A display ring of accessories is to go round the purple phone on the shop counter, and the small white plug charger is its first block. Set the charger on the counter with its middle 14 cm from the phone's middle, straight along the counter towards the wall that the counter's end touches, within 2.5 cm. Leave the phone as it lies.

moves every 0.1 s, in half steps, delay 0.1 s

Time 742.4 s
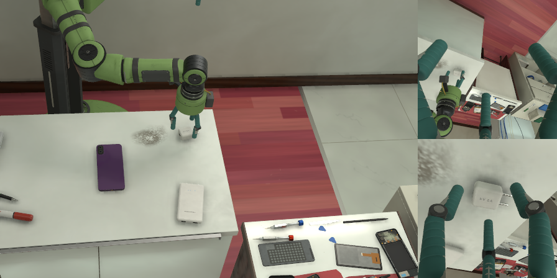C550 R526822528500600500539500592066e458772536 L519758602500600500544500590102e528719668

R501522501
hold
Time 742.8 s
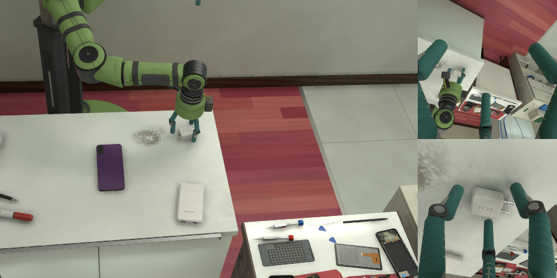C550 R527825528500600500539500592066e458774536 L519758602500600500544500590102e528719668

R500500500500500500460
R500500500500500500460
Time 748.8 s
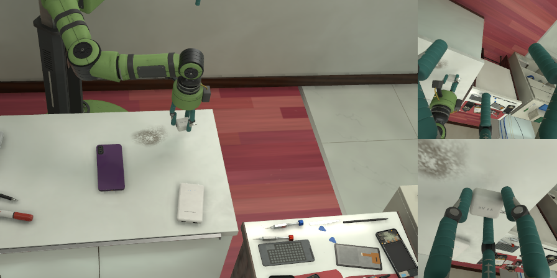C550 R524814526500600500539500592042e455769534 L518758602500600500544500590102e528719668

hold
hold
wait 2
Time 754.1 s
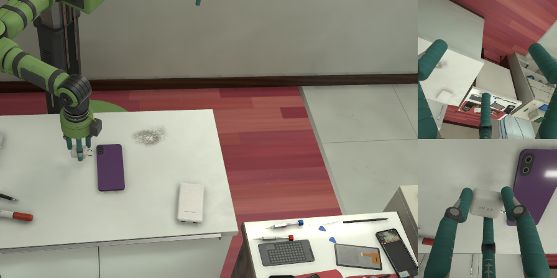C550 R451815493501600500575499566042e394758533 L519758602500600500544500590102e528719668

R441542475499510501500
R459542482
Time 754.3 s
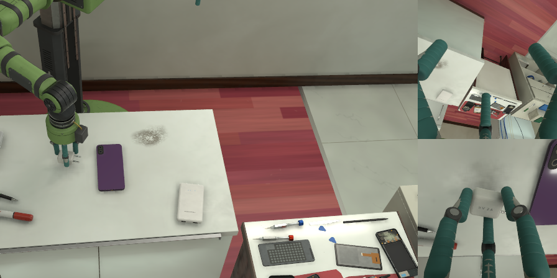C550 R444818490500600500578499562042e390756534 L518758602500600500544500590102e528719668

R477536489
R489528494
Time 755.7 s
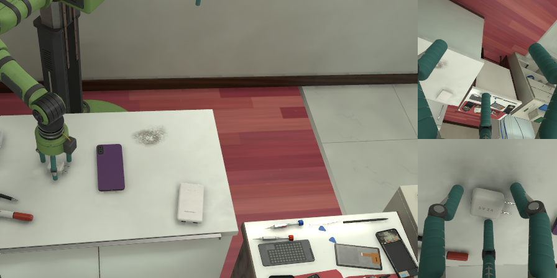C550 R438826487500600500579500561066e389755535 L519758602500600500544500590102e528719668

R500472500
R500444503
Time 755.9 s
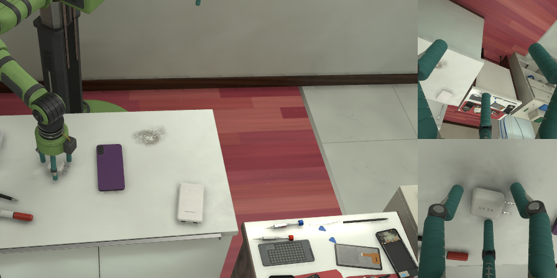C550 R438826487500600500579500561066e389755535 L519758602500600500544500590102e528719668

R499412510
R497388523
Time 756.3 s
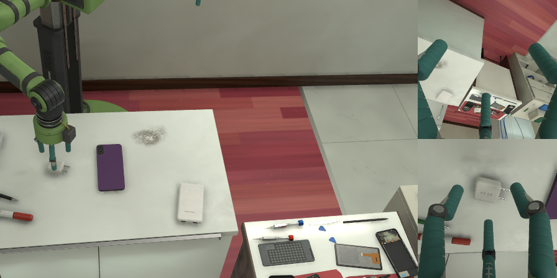C550 R438813488500600500579500561066e387753536 L519758601500600500544500590102e528719668

R492416545e476492516
R493446535
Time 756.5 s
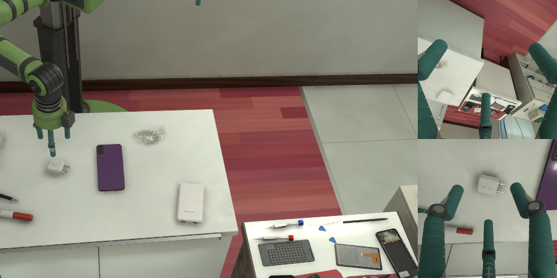C550 R438803492500600499579500561066e384751538 L519758602500600500544500590102e528719668

R496474521
hold
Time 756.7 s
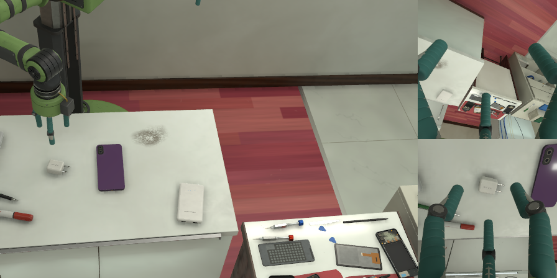C550 R437797496500600499579500561066e383751539 L518758602500600500544500590102e528719668

hold
hold
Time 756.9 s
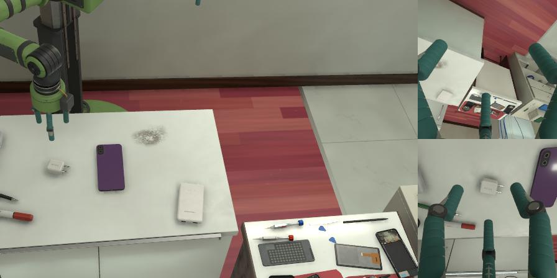C550 R437796497500600500579500561066e382751539 L519758602500600500544500590102e528719668

hold
hold
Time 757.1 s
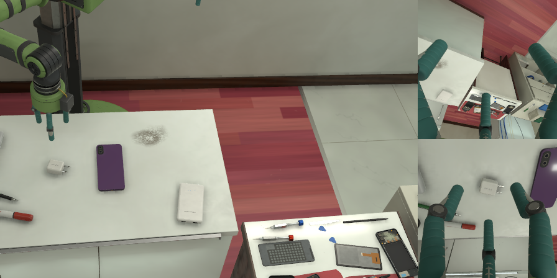C550 R437796497500600500579500561066e382751539 L519758602500600500544500590102e528719668

hold
hold
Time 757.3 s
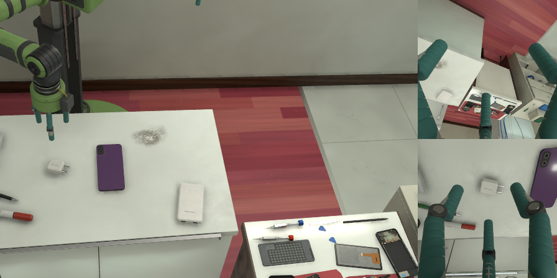C550 R437796497500600500579500561066e382751539 L519758602500600500544500590102e528719668

hold
hold
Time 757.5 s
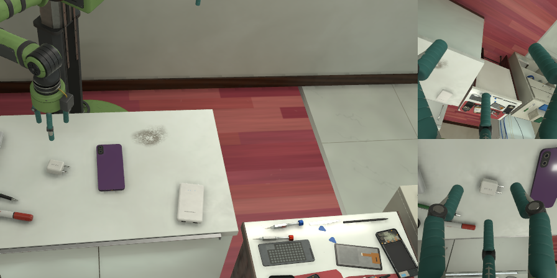C550 R437796497500600500579500561066e382751539 L519758602500600500544500590102e528719668

hold
hold
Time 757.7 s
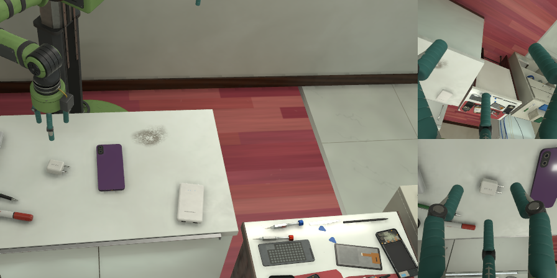C550 R437796497500600500579500561066e382751539 L519758602500600500544500590102e528719668

done
